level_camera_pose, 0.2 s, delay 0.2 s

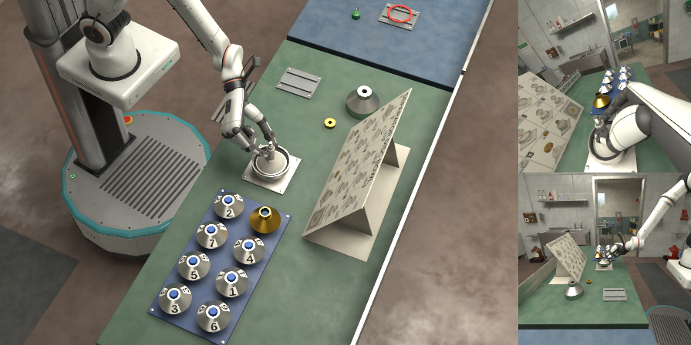R -10 1566 1133, 68 59 -43, -53 0 -85, 6, tips 22 47 176, 22 86 178, 9 63 89, -15 60 80, -31 59 72. Base. Camera 1671, -2 83 56, 100 2 0
R497891533568559457447500415006t500500500i500500500m500500500r500500500l500500500 B500500500

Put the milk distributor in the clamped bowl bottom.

R497891533568559457447500415009t500499500i500501500l501500500
